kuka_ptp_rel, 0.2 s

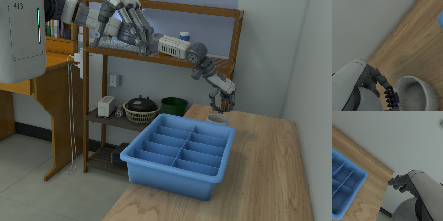R joints 101 52 -71 104 75 -92 49, 485 -187 350, 0 0 -100, 100 0 0, 96, tips 15 -12 123, 21 106 124, 4 106 125, -13 107 122, -28 104 102. L joints 70 28 -70 39 45 -49 18, 659 317 86, 1 26 -97, -100 -5 -3, 21, tips 15 -21 124, 15 -72 125, 7 -43 70, -10 -41 63, -21 -40 56. Torso joints 548. Camera 763 -785 460, -26 90 -35, 95 30 9

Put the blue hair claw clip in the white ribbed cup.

L: PTP_REL {A1 -1.17, A2 -0.46, A3 -0.03, A4 -0.77, A5 -0.58, A6 1.37, A7 0.51}
L: GRIP(6.0)
